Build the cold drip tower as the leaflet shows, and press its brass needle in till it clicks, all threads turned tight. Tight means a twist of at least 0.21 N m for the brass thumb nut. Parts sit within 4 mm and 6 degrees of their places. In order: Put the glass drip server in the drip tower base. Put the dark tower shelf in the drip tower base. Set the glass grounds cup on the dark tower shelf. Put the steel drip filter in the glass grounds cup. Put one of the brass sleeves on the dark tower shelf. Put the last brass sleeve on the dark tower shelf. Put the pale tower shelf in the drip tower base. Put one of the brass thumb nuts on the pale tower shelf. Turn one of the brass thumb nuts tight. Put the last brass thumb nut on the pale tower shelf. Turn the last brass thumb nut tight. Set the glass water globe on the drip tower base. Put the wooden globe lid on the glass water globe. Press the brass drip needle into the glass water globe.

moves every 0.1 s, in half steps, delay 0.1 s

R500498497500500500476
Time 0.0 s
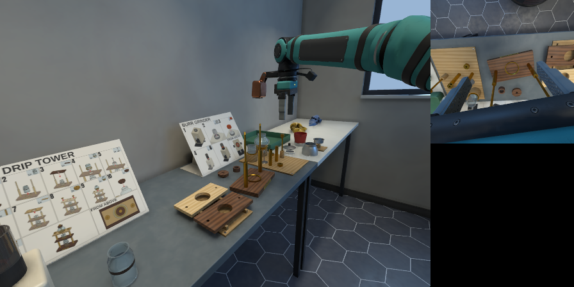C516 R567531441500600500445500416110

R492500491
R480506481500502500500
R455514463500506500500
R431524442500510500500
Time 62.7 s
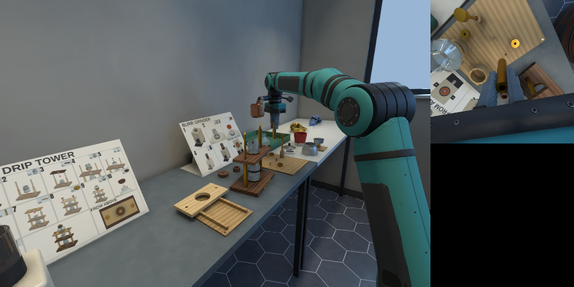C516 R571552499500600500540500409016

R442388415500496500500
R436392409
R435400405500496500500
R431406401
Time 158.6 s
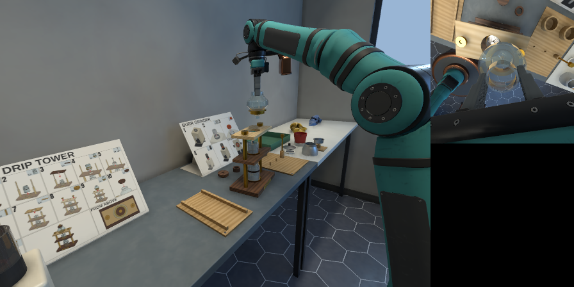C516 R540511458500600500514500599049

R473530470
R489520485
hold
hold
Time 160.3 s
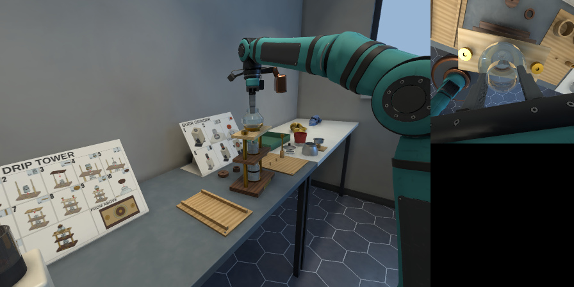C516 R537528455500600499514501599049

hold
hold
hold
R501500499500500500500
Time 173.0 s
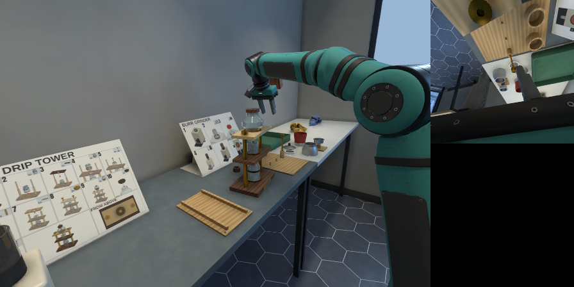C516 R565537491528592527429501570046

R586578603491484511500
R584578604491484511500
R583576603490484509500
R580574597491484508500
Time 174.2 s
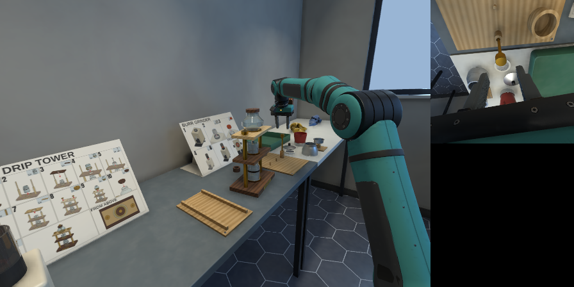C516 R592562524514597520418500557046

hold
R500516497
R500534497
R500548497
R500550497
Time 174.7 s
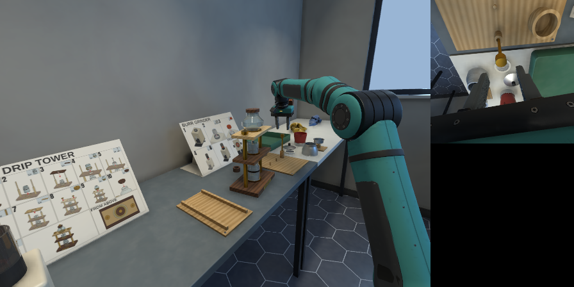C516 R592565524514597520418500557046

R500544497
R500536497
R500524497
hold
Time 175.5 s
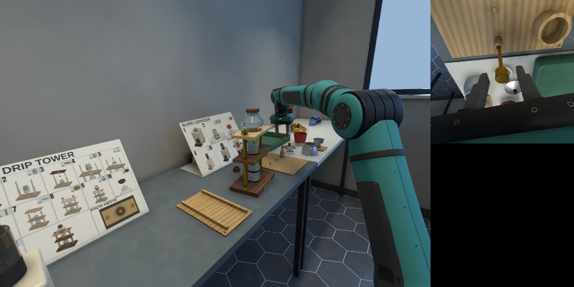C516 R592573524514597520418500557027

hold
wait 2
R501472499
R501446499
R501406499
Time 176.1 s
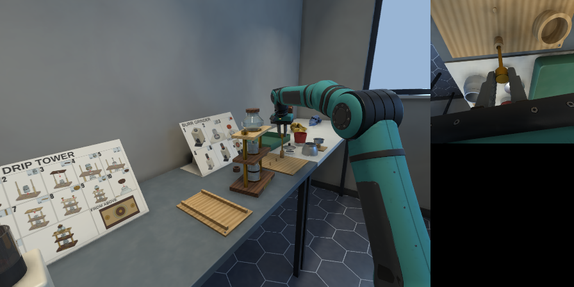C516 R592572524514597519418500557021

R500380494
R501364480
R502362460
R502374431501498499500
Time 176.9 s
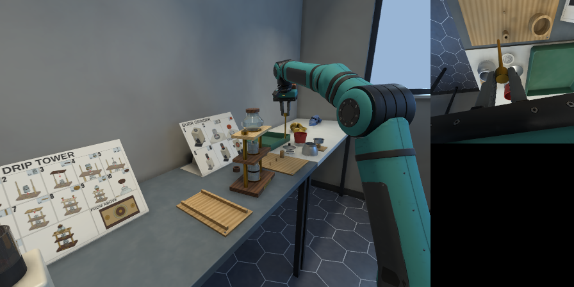C516 R592538510514597521417500556021

R484408379
R476406381500498500500
R469404385
R460402391500498500500
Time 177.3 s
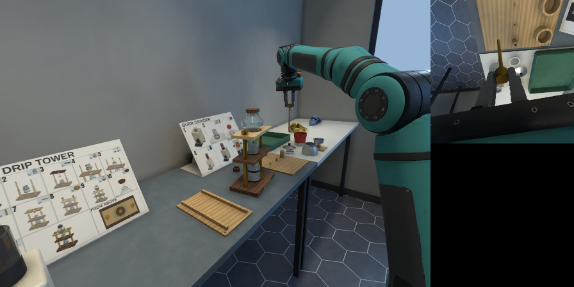C516 R589525492514597521417500555021

R451400396
R440400401501498499500
R432400408
R423400413
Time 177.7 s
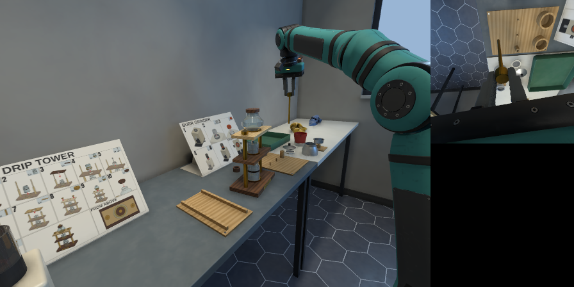C516 R581510477514597522416500555021

R417400421500498500500
R410402428
R404402433
R395408441501498501500
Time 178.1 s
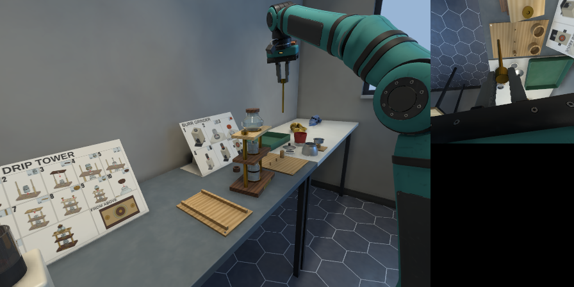C516 R568495465515596522416500554021

R388416448
R380436458500498500500
R377456463500498500500
R391480472
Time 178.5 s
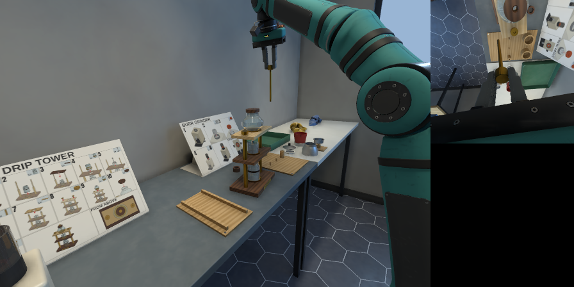C516 R551483458514596523415500553021

R410498479501498501500
R444516486
R471530492501500504500
R487526495
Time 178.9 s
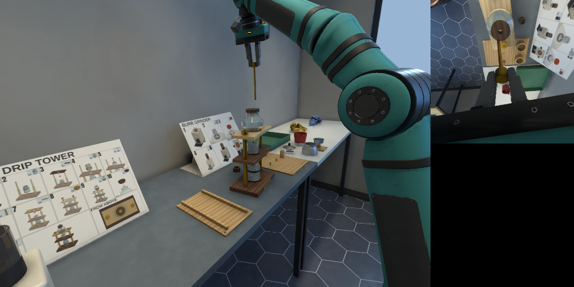C516 R538483455514596523415500552021

R496516496
hold
R500500497
hold
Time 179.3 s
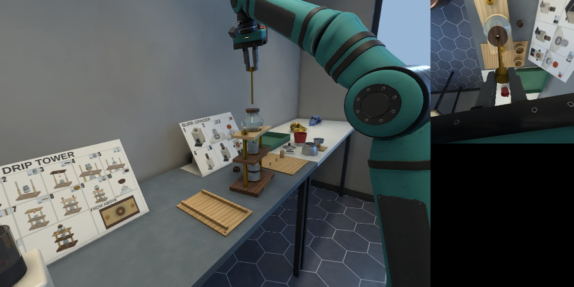C516 R537486455513596523415498553021

hold
hold
R502510496
R503522497
R504532496
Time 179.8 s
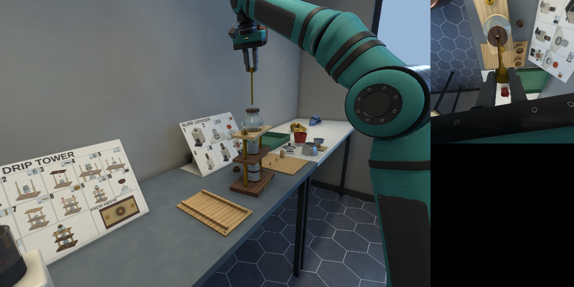C516 R537488455513596523415499553021

R503536497
R502548496
R502560496
R500576494
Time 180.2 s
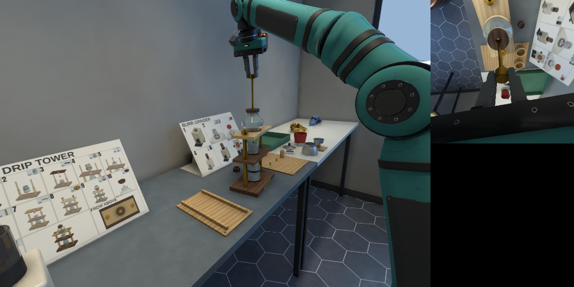C516 R537495455513596523415499553021

R500588497
R500594497
R500594497
R502580496
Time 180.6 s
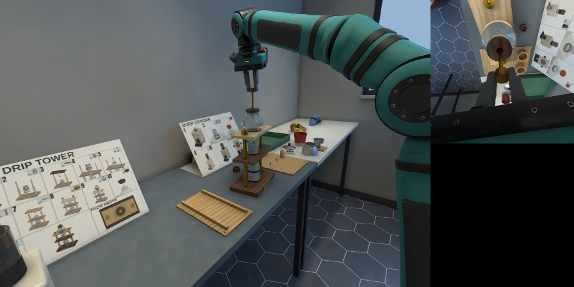C516 R537509455513596523415499553021

R500564494
R502550496
R500540497
R502532496
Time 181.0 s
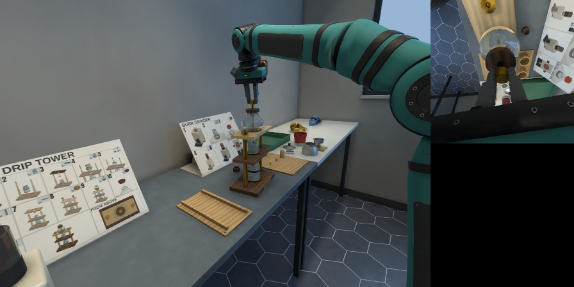C516 R537519455513596523415498553021

R500526497
R500522497
R500520497
hold
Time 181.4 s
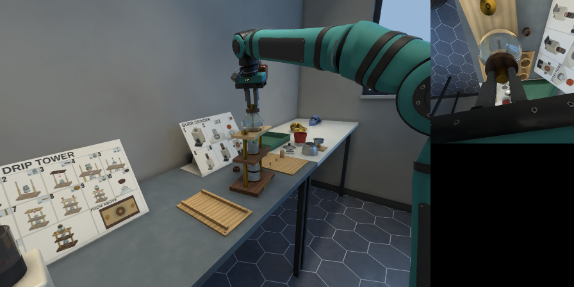C516 R538521455513596524415498553021

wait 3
R500508500
R500502500
R500498500
R501498499500500500526
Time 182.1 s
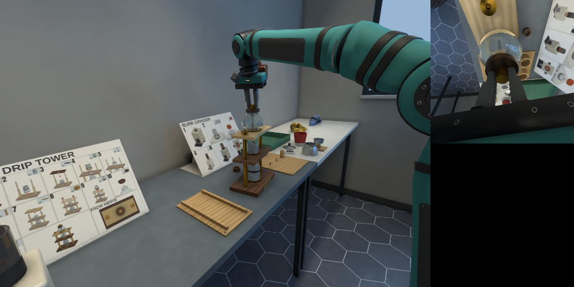C516 R537522455513596524415499553021

hold
hold
hold
R500492497
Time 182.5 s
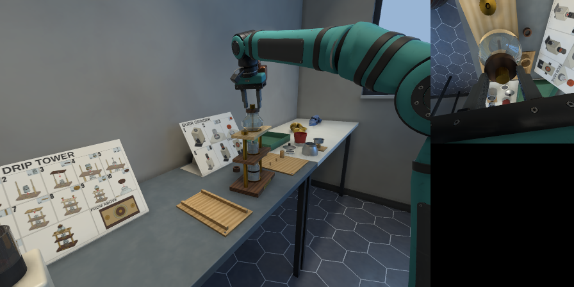C516 R537522455513596524415499553047

R500478497
R502456493500500500540
R507432480500500500540
R514416462500500500531
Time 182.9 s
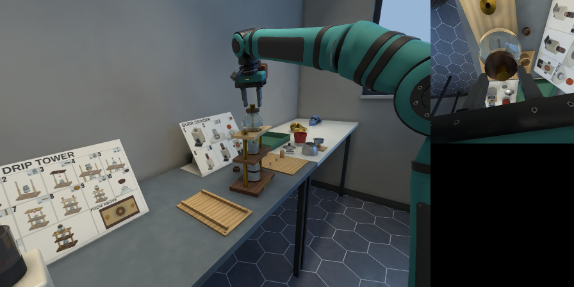C516 R538519455513596524415499553070

R526416436
R535424417
R538438408
R537450413
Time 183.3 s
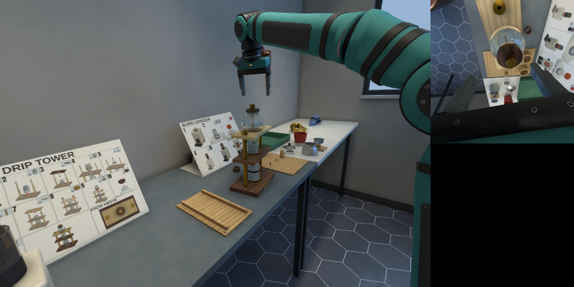C516 R540508448513596524415499553090

R530462429
R522474444
R514484465
hold
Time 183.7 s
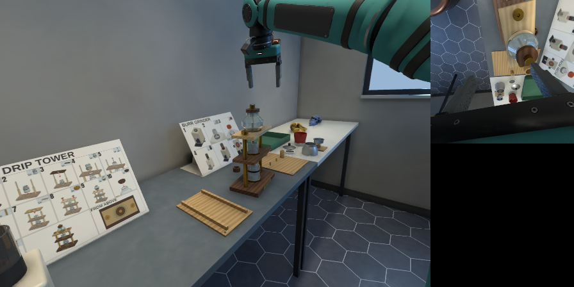C516 R545501436513596524415499553090

hold
R502496496
hold
hold
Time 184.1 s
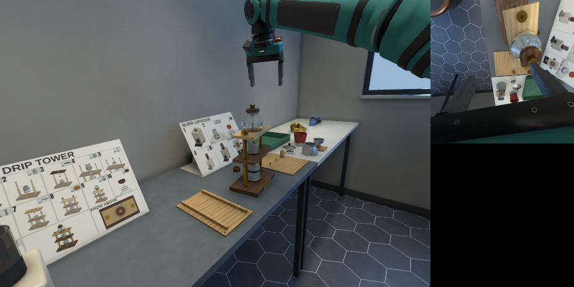C516 R546501434513596524415499553090

hold
hold
hold
hold
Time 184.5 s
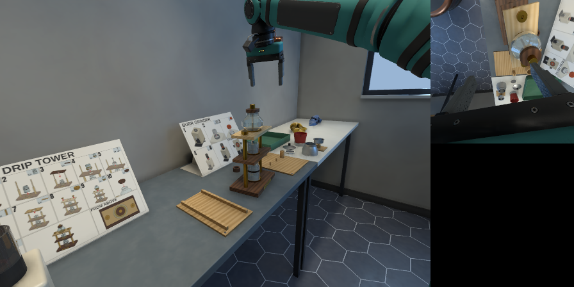C516 R546500434513596524415499553090

hold
hold
hold
hold
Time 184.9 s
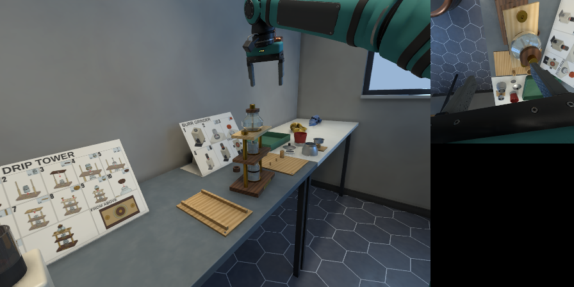C516 R546500434513596524415499553090

done
